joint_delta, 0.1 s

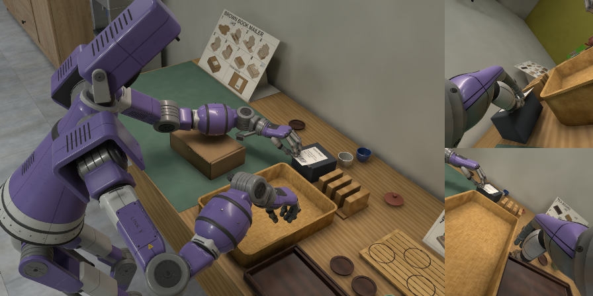R joints 55 62 -24 119 53 -66 25, 520 -261 958, 13 4 -99, 96 26 14, 12, tips 15 33 125, 21 60 126, 4 61 125, -12 61 121. L joints 72 15 -25 47 109 -40 -85, 720 77 885, 48 -52 -70, -48 52 -71, 0, tips 15 -41 123, 21 -55 125, 4 -56 125, -13 -54 123. Torso joints 421. Base. Camera 69 -1093 1894, 25 76 -60, 96 -28 4

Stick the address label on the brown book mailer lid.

R501500500500500500500501t500500500i500500500m500501500r500501500 L504503495505494502515500t502490496i499508497m501505498r501504498 B500500500
